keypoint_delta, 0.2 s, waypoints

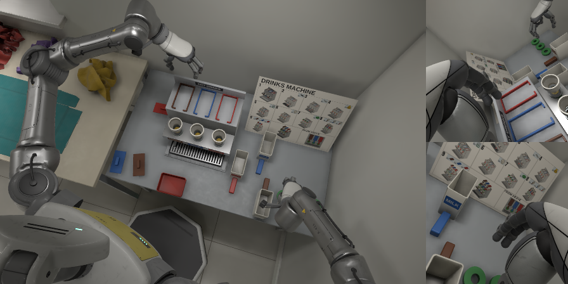R 274 1088 162, 0 100 -1, 47 1 89, 72, tips 11 6 134, 25 95 136, 7 95 135, -11 44 71. L -104 811 546, 0 100 0, -97 0 23, 73, tips 11 -6 134, 26 -96 136, 7 -96 135, -11 -44 71. Base. Camera 1271, 0 94 33, 100 0 0

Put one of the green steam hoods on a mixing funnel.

R543536496489501505516499498t500500500m500500500r500500499 L500500500500500500500500500t500500500i500499500m500499500r500500500 B500500500
